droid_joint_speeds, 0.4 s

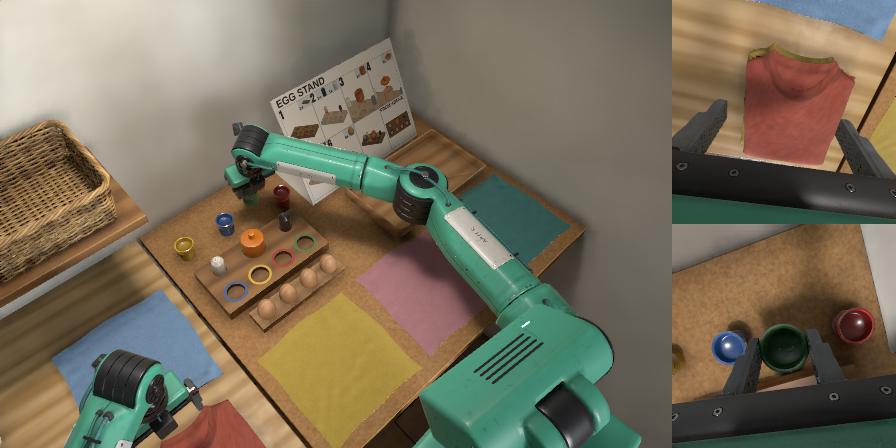R joints 92 16 -89 45 -102 78 -139, 861 -183 109, 31 -5 -95, -17 -98 0, 45. L joints 95 60 -80 121 100 -101 62, 477 281 169, -1 0 -100, 0 -100 0, 110. Torso joints 524. Base. Camera 90 266 1070, 44 -43 -79, -69 -72 1

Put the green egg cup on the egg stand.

[0.13, 0.48, 0.01, 1.00, 0.00, 0.22, 0.49, 0.65, 0.00, 0.00, 0.00, 0.00, 0.00, 0.00, 0.00, 0.00, 0.000, 0.000, 0.000, 0.000]
